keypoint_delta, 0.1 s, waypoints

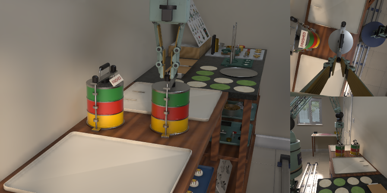R 80 332 1282, 0 100 0, 98 0 -22, 19. Camera 573, 0 31 95, 100 -2 0

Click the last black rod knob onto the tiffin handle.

R501516501509501499491501504
